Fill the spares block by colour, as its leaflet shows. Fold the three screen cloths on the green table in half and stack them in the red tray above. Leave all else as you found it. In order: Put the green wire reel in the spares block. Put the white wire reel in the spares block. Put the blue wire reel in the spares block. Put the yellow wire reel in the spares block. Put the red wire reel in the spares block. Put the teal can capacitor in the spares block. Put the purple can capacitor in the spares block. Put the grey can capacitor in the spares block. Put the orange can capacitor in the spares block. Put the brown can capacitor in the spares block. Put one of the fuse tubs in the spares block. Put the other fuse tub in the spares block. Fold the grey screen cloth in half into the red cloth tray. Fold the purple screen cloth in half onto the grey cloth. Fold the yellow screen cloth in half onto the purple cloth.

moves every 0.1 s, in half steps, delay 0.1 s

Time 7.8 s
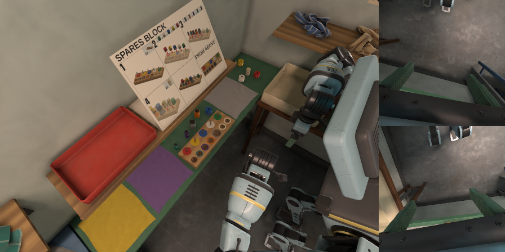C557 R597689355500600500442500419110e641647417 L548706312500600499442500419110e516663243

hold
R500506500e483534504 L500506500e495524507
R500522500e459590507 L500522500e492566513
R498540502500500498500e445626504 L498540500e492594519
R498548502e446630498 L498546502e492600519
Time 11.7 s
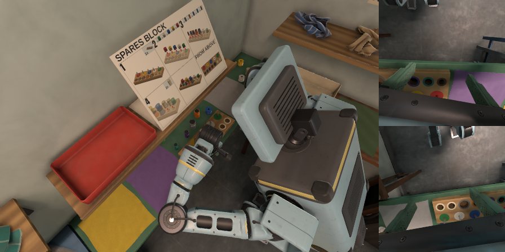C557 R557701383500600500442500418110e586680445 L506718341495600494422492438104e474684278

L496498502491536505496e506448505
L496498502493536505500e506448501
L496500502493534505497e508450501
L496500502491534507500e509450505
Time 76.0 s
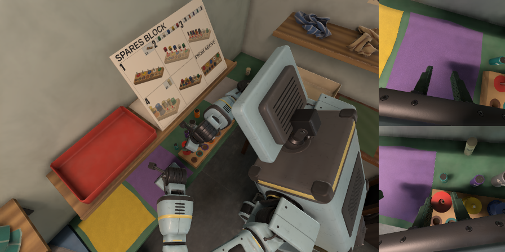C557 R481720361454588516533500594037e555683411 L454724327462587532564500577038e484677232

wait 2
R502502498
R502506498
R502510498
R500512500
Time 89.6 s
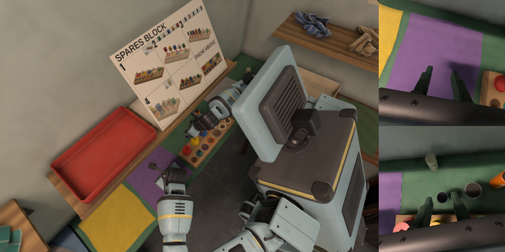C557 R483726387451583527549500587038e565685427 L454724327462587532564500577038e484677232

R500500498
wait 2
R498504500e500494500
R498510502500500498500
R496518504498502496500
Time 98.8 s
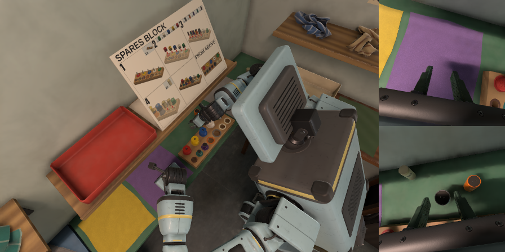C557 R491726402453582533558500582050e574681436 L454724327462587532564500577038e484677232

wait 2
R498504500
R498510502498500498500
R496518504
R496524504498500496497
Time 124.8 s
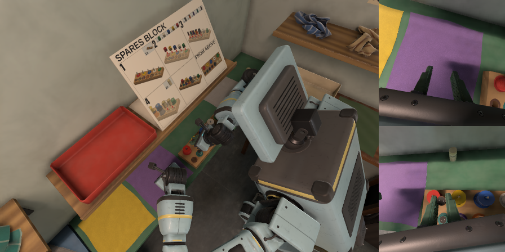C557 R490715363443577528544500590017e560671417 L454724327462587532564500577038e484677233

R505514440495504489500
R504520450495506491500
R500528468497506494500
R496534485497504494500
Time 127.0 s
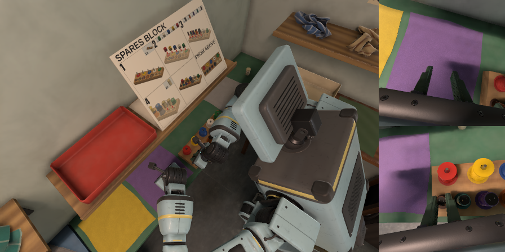C557 R491730349453584527551500586017e552680404 L454724327462587532564500577038e484677232

R500510500
R500510500
R500508500
R500500500
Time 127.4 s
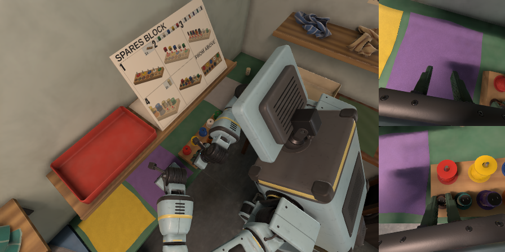C557 R491732349453584527551500586017e552681404 L454724327462587532564500577038e484677232

hold
hold
hold
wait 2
R500500500500500500510
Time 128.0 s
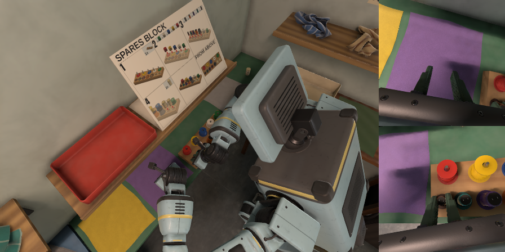C557 R491732349453584527551500586017e552681404 L454724327462587532564500577038e484677232

hold
hold
hold
R500496500
R500486500
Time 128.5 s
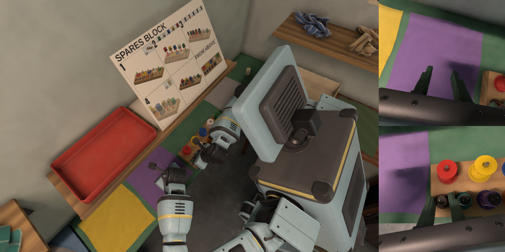C557 R491732349453584527551500586027e552681404 L454724327462587532564500577038e484677232

R500474500
R502462502
R500458516502500502505
R499464546507498509500
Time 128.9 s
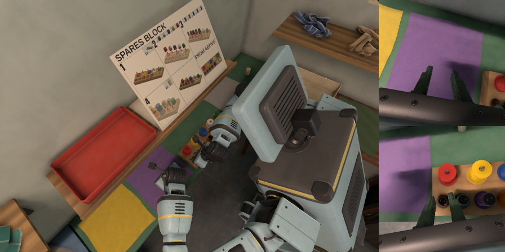C557 R491727350453584527551500586027e552679404 L454724327462587532564500577038e484677232

R499476576510498515505
R503486599510498517500
R507492610508500517500
R515500611507502513500
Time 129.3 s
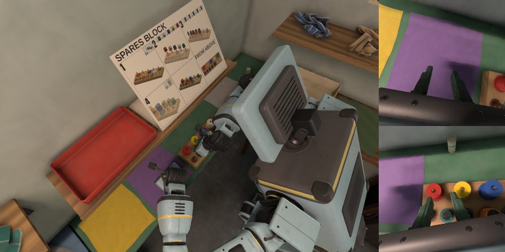C557 R491721364445577532549500587037e558675415 L454724327462587532564500577038e484677232

R524506607505502507503e561496578
R526506608504502504500
R526506608503502506500 L499500506
R526510608503504506500 L498504518502500502500
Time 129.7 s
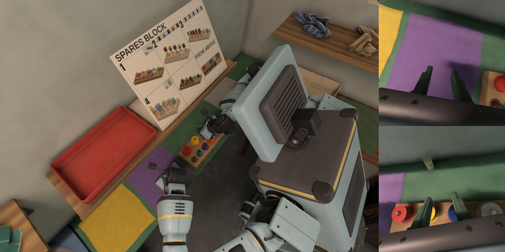C557 R495721388440572535550500586040e572675433 L454724327462587532564500577038e484676232

R528510608504504504503e578506559 L496504536504500504500
R534512605502506500500e577506551 L494506554505500507500
R541514601500508500500e581508548 L493508564507500509503
R545520600498510498500e582508542 L494510568507500509500
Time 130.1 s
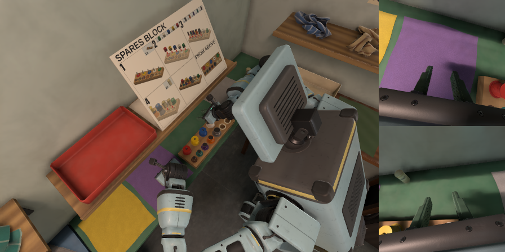C557 R501724411439569538553500585043e588677446 L453725334459585534564500577038e481676238

R545520598498510498500e580512535 L494508568507500509500
R547522600498510498500e579516529 L492508570509500509500
R551522599498510498500e584510526 L494508568509500509500
R556516593498510498500 L498504568507500507500
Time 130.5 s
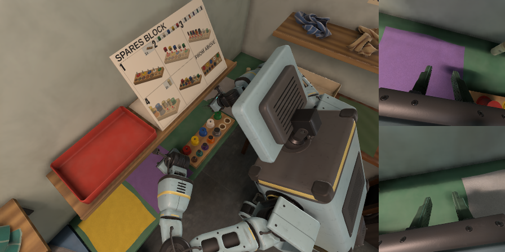C557 R511728433442570542559500581043e606680454 L452727349454580539564500577041e477677251

R567512586498508496500 L504504567504500504500
R578508575497508494500 L508500567
R586504570494508495500e594498503 L512498568502500502503
R589502567493508495500 L513500566
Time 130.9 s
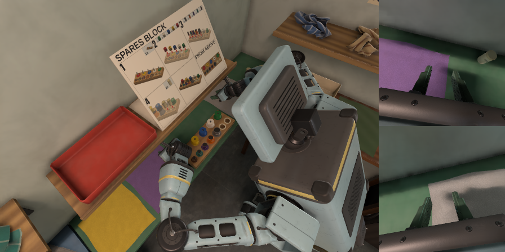C557 R525731452448573544564500577043e625682458 L452728364451577541564500577041e475678264

R591500567495508493500 L513502566
R589500565495508493500 L515502564
R587494566494508495500 L515500564
R587490568496508496500 L513500562
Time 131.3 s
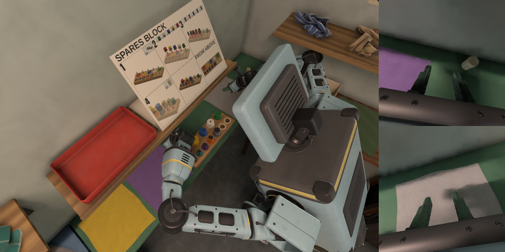C557 R544731467453577544568500573043e646682456 L455728379450576542564500577044e475677279

R587488568496508496500 L511500560
R583486566496508498500 L512502556
R575490561496506498500 L510502550500500500500
R560494553496504496500 L508502539
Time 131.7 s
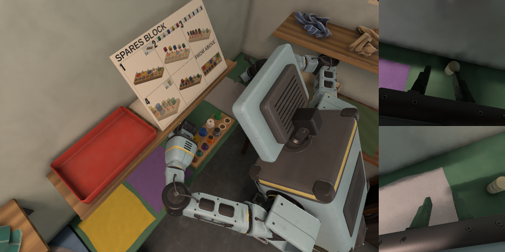C557 R563728481458579544573500569043e664683451 L458728392451576542564500577044e477678292

R549498548498504498500 L505500527
R541498545498506498500 L501500512
R539498543
R537500543498504498500e515510492
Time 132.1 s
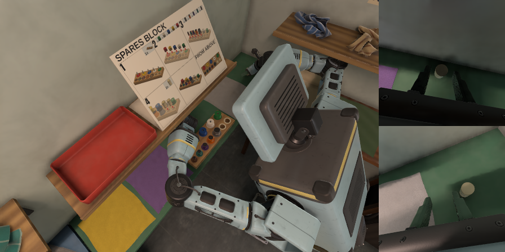C557 R574728493461581544575500566043e671684447 L459728398451576542564500577044e479679298

R536500540498504498500 Le500494502
R529498531
R520496520500502500500 L500496502500500500500
R509502509
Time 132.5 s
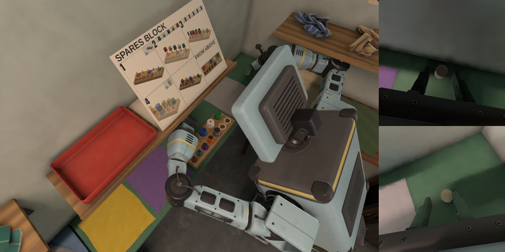C557 R582727501463582544576500565043e673685446 L459728398450576542564500577044e479678298

L500502500
hold
hold
R500504500 L498504500498500498500
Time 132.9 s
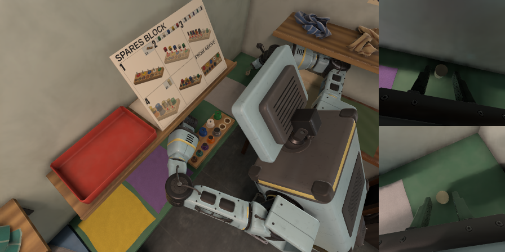C557 R583728502463582544577500564043e674685446 L459728398451576541564500577044e479678298

R498510502498500500500 L496508504
R495516506 L493514507498500498500
R493522507498500498500 L493520507496500496497
R493524507498500498500 L491522507496500496500
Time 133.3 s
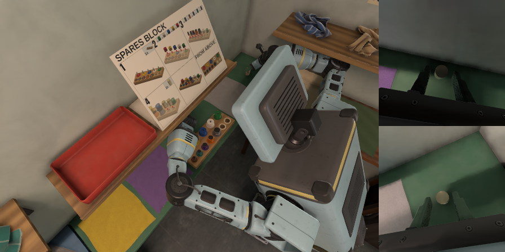C557 R582729503463583543577500564043e673685446 L458730399452578541564500577044e479679299

R495524506498500498500 L491522507496500496500
R496518504498500498500 L493518505496500496500
R498512504 L495510506
R498506502 L498504504
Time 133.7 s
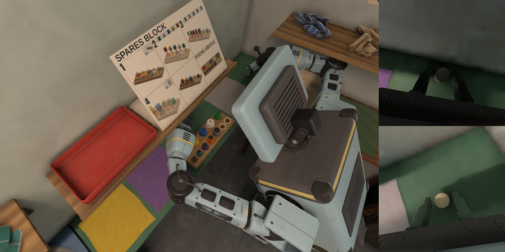C557 R581734504465584542577500564043e671686447 L456735400454580538564500577041e480681302

hold
R500500500
R500500500500500500472 L500500500500500500474
hold
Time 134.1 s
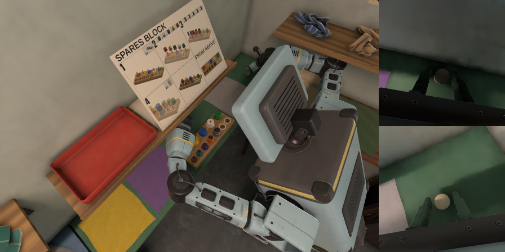C557 R581735504465584542577500564043e670686448 L456735400455581538564500577041e480682302

hold
hold
hold
hold
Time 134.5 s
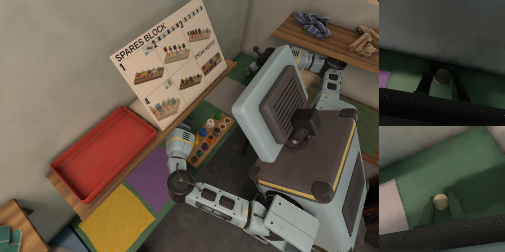C557 R581735504465584542577500564026e670686448 L456735400455581538564500577027e480682302

hold
hold
L504492498502500502500
L511484495504500504500
L519474492505502507500
